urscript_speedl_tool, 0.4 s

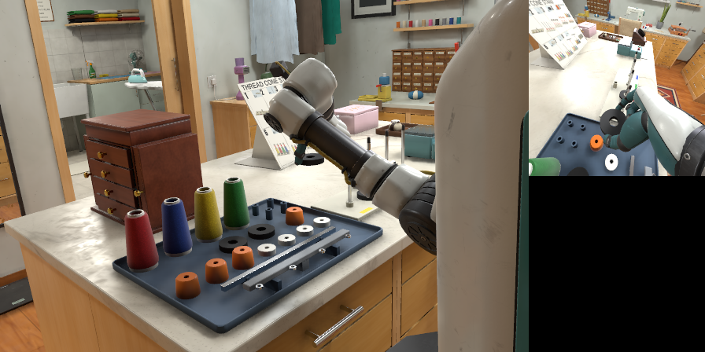R 84 258 974, -31 88 35, 75 0 66, 36, tips 15 10 124, 14 78 125, 6 45 63, -10 42 56, -22 42 51. Base. Camera 416, -2 29 96, 100 7 0

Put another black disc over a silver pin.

speedl(in_tool([0.023, 0.205, -0.083, -0.31, 0.00, 0.57]), a=5)
rq_move(198)
set_thumb([0.000, 0.000, 0.000])
set_index([0.000, 0.000, 0.000])
set_middle([0.000, 0.000, 0.000])
set_ring([0.000, 0.000, 0.000])
set_little([0.000, 0.000, 0.000])
set_base([0.000, 0.000, 0.000])
